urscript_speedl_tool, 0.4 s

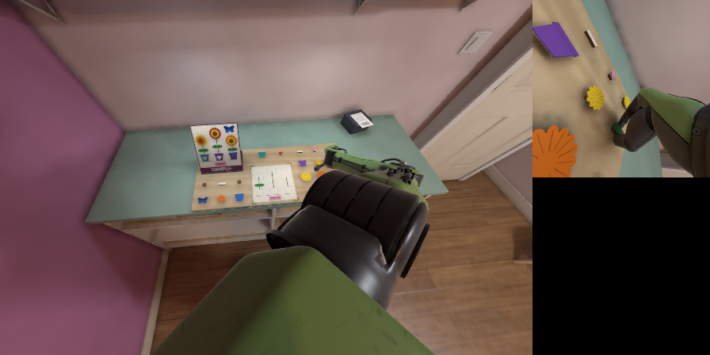R 351 732 572, 52 85 9, -9 -5 99, 4, tips 13 32 124, 16 59 125, 6 44 74, -10 40 65. Base. Head -46 57. Camera 756, 0 84 54, 100 0 0

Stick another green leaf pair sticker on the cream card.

speedl(in_tool([-0.002, 0.001, -0.004, 0.00, 0.00, 0.00]), a=5)
rq_move(255)
set_thumb([-0.001, 0.003, -0.002])
set_index([0.000, -0.001, -0.001])
set_middle([0.000, 0.001, -0.006])
set_ring([0.000, 0.000, -0.006])
set_base([0.000, 0.000, 0.000])
set_head([0.00, 0.00])
